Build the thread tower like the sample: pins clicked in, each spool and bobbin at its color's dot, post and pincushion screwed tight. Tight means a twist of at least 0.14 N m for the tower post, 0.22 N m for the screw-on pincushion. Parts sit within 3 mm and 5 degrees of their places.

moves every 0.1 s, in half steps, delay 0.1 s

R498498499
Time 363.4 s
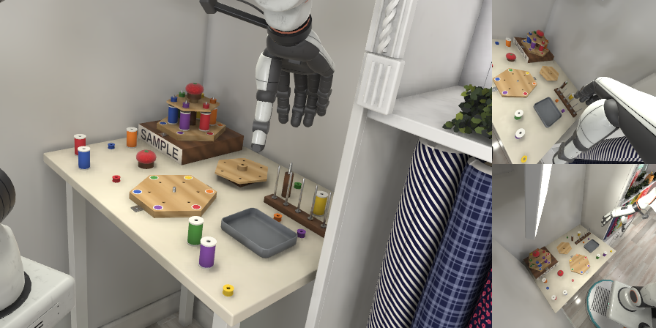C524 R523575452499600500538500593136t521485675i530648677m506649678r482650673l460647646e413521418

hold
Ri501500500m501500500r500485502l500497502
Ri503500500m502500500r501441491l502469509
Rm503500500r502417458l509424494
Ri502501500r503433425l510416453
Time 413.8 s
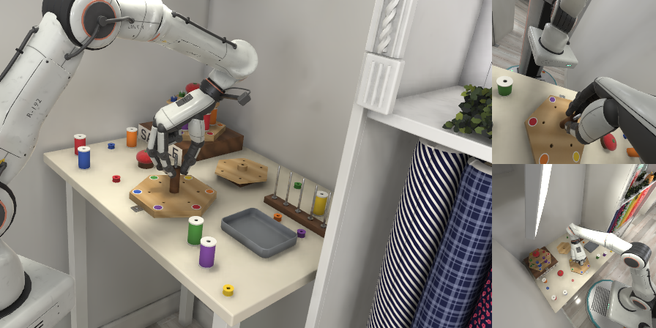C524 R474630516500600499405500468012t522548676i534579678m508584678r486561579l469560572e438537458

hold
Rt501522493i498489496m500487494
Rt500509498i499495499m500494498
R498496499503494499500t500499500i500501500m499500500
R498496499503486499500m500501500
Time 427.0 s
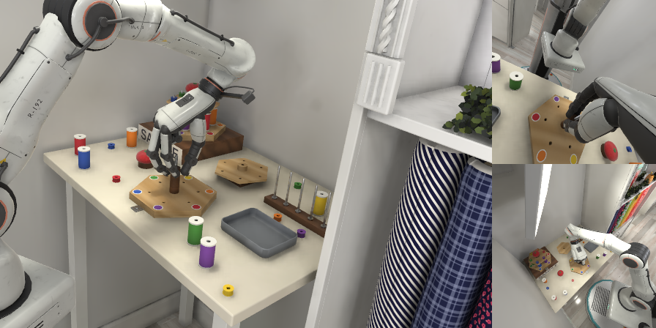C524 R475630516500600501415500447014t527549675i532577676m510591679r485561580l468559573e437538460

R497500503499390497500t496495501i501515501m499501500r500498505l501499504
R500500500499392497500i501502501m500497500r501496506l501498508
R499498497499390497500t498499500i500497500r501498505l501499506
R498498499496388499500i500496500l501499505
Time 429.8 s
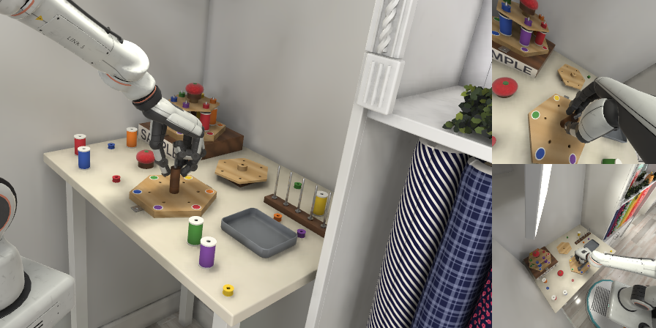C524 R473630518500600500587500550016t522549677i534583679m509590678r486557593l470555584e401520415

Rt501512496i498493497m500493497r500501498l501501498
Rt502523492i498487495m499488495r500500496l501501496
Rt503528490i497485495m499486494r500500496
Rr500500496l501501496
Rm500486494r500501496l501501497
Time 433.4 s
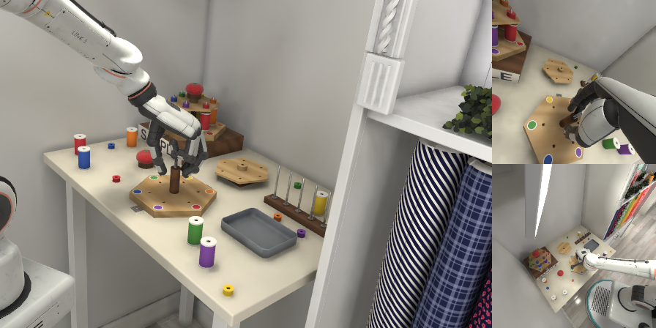C524 R473630518500600500598500522034t521539676i534594678m509594678r486557593l470556583e403520420

R501496498l500500501
R501496498500500500500
R500496500
R498496499
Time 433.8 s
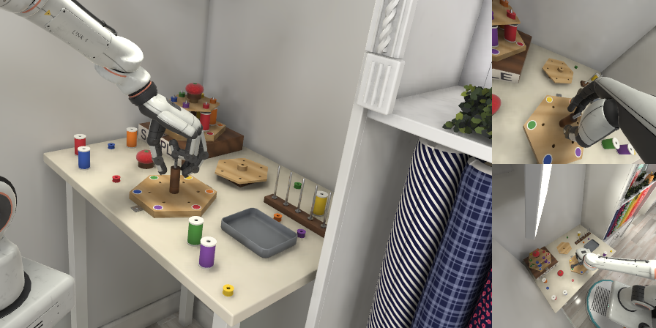C524 R474630517500600500598500522033t521539676i534594678m509594678r486557593l469555584e403520420

hold
hold
R501500498
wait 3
R502500501
hold
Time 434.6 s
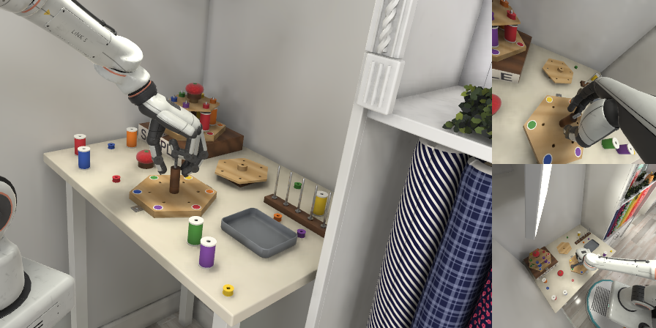C524 R473629517500600500598500522033t521539676i534594678m509594678r486557593l469556584e403520420

hold
hold
R499482497
R501464498
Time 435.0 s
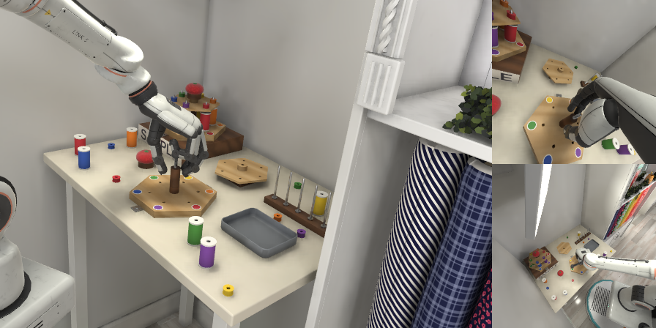C524 R474629518500600500598500522033t521539676i534594678m509594678r486557593l469556584e403520420

R501450498
R501446498
R500448500
R500460500
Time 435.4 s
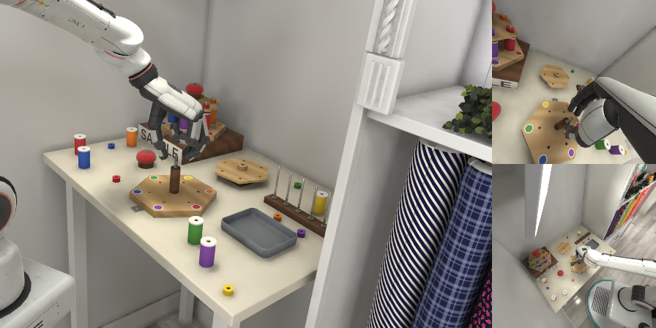C524 R474617517500600500598500522033t521539676i534594678m509594678r486557593l469556584e401520415

R500478500
hold
hold
Ri500500501
Rt500494502i499508503m499495497
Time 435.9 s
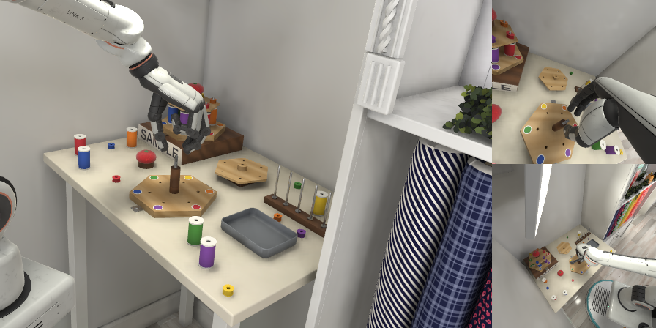C524 R473615518500600500598500522033t521539676i534594678m509594678r486557593l469556584e400520414

Rt500478504i497526504m498478480
Rt501463502i494539501m499468453
Rt501460498i490541496m501477440
Rt500468495i492527494m502492459
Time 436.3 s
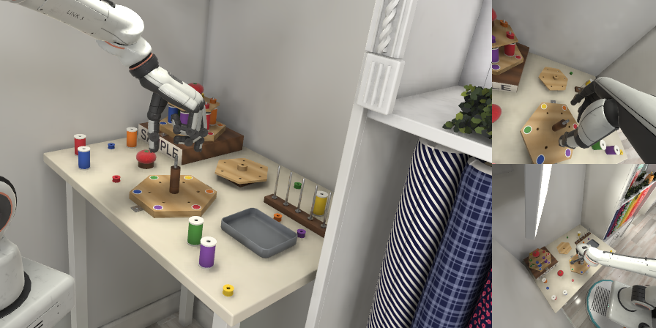C524 R473615518500600500598500522075t522502679i527636680m508561627r486557593l469556584e401520414

Ri495512496m501499483
Rm500501493
Rm500502494
hold
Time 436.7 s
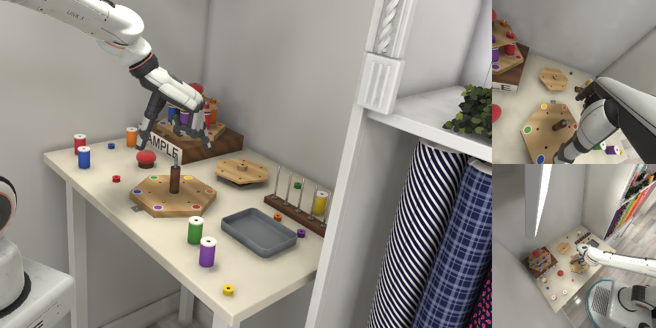C524 R473615518500600500598500522097t521485675i522644678m509561608r486557593l469556584e401520414

Rm500500499
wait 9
R501498498t500503501i499500500
R503496499t500511501i499494500
R506494500t500516501i499489500
R513494500t500513500i500488500
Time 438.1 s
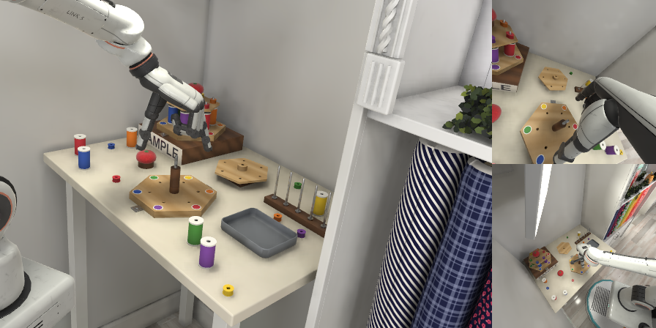C524 R474614518500600500598500522091t521489676i521642678m509562606r486557593l469556584e400520414

R519494500t500511500i500489500
R523496499t500512500i500488500
R527498500t500513500i500488500
R531498502t500512500i500488500
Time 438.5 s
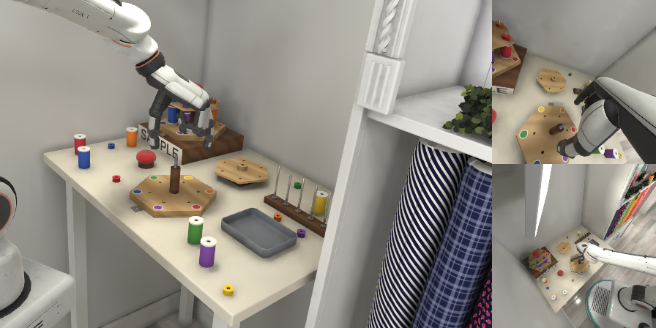C524 R478613518500600500598500522062t521509677i521623678m509562606r486557593l469556584e401520417

R535498503t500509498i500488492
R540498500t500509493i500488485
R544498502t500510485i502489481
R546500502t501507486i503490487
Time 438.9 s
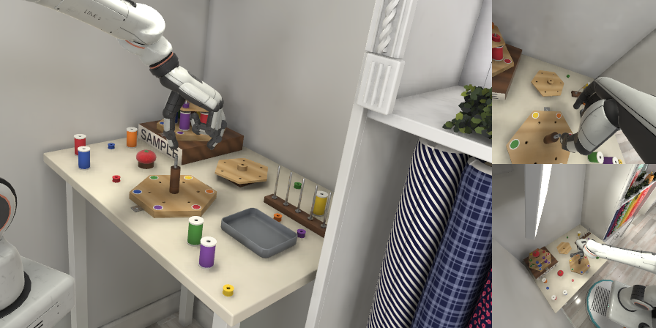C524 R486613518499600500598501522038t521524672i521605666m509562606r486557593l469556584e404520421

R546500502i502490494
R544500500t501506492i501491499
R546500502t502511494i501495500
R546500502t502510496i501495500
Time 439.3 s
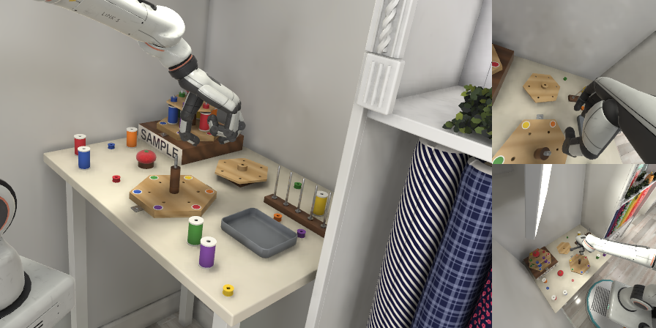C524 R495613519499600500598501522026t523531659i524594657m509562606r486557593l469556584e407520425

R546500502t501507499i500496500
R546500502
R544500500
R544500500t500502500
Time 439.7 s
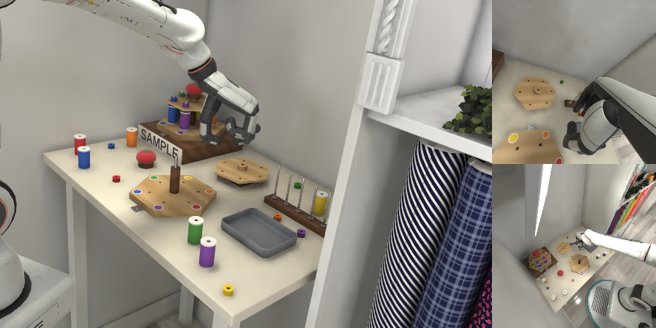C524 R505614520499600500597501522013t524541655i525589657m509561605r486557593l469556584e411521430

R546498502
R546500502t500502500
R546500502t500500499i500497499
R544502502t501503498i501495498m500500497r500500498l501500498
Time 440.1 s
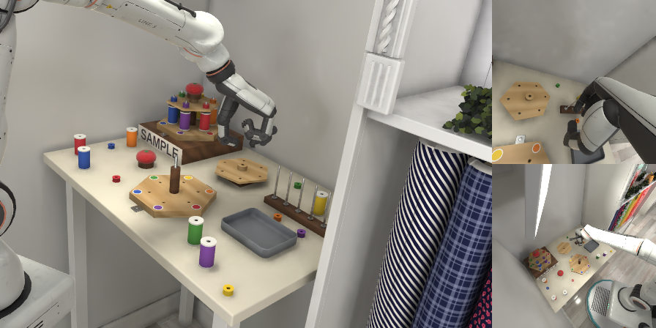C524 R515614521499600500597501522011t524543655i525589657m509561605r486557593l469556584e417523434

R540502500t500501500i500499500m500501500r500500501l501500500
R537502502t500501501r500500501
R535502501i500502501
R534504500m500500501
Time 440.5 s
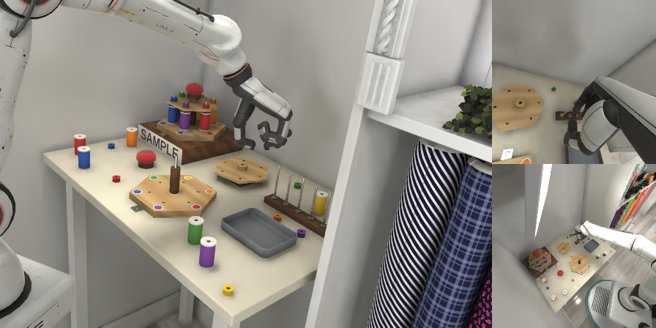C524 R526615521499600500597501522009t524545655i525588657m509562605r486557594l470555584e423525439

R530504499
R527504500
R523506499
R521508500
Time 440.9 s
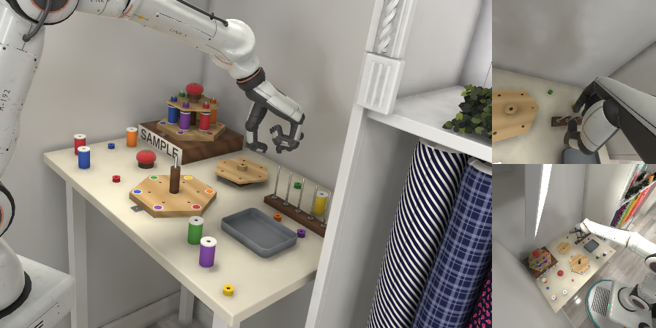C524 R532617522499600500598501522009t524545655i525588657m509562605r486557594l470555584e427526441

R517508499
R513508500
R509510499
R506510500
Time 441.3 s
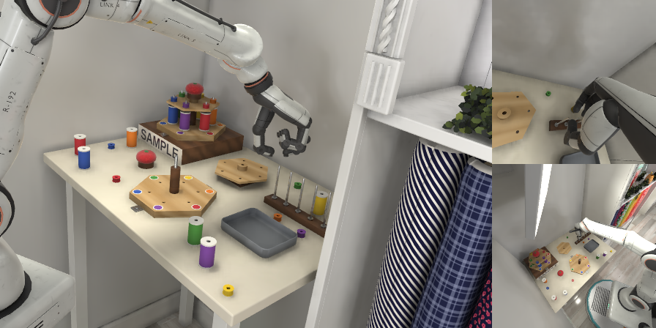C524 R536619522499600500597501522009t524545655i525588657m509562605r486557594l470555584e430528442

R503506499
R501506498
R499504497
hold
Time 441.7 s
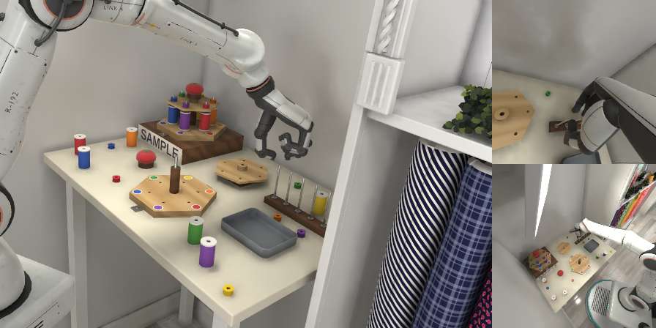C524 R537621522499600500598501522009t524545655i525588657m509562605r486557594l470555584e431528443

hold
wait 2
R496498499
hold
hold
